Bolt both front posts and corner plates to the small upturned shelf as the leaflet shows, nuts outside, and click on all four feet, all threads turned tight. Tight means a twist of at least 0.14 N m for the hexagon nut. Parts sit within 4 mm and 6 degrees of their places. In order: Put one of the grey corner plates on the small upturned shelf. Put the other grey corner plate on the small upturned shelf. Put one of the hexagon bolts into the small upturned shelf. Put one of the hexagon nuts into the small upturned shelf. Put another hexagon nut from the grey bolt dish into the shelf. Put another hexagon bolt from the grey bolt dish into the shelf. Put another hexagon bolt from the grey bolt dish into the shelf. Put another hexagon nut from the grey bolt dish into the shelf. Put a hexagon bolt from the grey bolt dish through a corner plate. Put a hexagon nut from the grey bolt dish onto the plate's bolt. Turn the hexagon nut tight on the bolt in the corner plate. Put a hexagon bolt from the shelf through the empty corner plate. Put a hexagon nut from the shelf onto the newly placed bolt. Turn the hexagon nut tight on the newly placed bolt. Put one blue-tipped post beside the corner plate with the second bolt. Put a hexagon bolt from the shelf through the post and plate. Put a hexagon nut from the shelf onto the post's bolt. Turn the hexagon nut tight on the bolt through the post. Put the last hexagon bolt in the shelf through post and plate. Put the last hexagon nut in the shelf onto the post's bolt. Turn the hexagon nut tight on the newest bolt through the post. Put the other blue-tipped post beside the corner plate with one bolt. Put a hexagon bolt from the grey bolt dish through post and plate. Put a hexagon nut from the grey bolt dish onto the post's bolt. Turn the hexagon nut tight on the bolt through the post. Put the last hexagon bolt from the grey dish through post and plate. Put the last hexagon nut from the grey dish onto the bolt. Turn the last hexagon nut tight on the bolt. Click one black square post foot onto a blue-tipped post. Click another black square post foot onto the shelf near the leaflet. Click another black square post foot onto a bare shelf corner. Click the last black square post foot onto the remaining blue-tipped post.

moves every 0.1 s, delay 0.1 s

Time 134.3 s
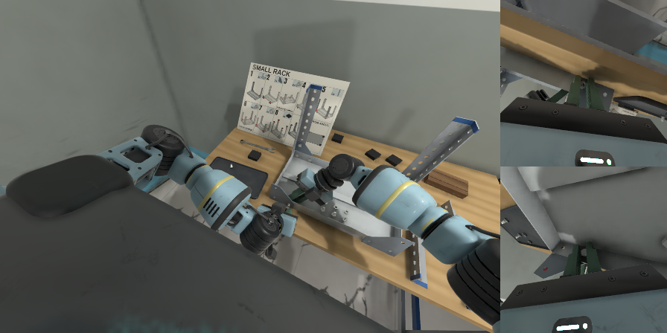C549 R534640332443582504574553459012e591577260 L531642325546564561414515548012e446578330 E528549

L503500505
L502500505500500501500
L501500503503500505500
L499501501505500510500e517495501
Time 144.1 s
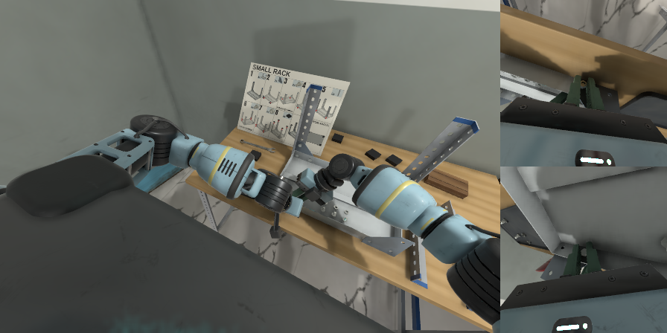C549 R534640332444583503575552459012e591577260 L531642326525590536413505549012e449572333 E528549

L498500501519501536500
L499500500511501521500
L499500500502500504510
L499501500491500485506e473497512
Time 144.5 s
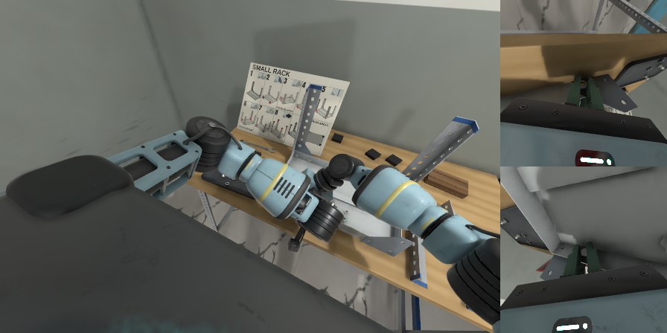C549 R534640332444583503574553459012e591577260 L531642327483578560424451542012e476570326 E528549

L501501499483500470500
L501500500479500461500
L501500499477500457500e413511510
L502499499477500458500
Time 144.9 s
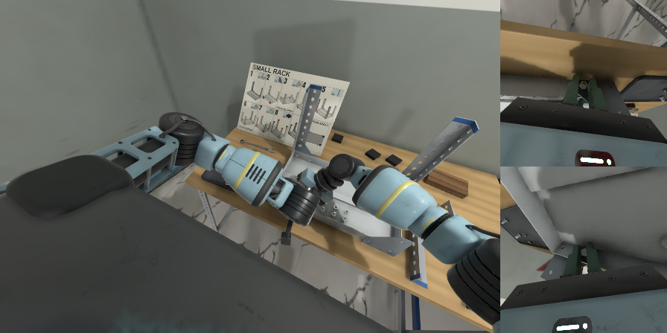C549 R534640332443582504574553459012e591577260 L531642326514590542413491548018e456571332 E528549

L502498499479500461500
L500498500486500474500
L499499501495500490482
L501500500506500509500e516493505
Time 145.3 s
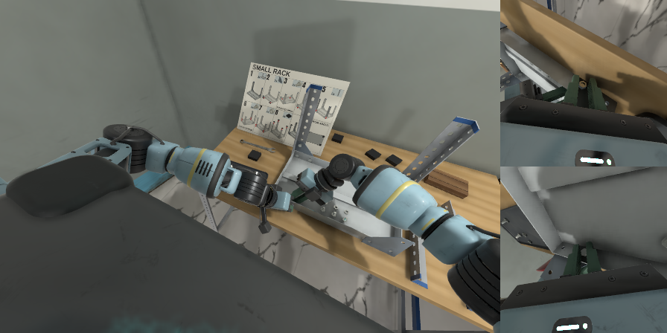C549 R534640332443582504574553459012e591577259 L532642326559579517423548542018e427577330 E528549

L500502500514500526500
L500502500520501537500
L499503501523501542500e585485501
L498502501523500543500
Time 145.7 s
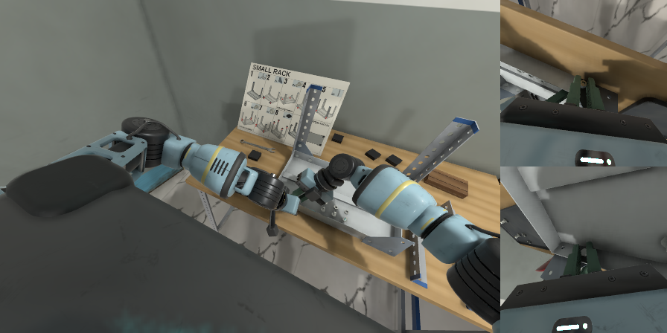C549 R534640332444583503575552459012e591577260 L532642326533589532414515548012e443573332 E528549

L498501501522500541500
L498500501516501530500
L499500500508501515500
L499501500498501496510e494497504
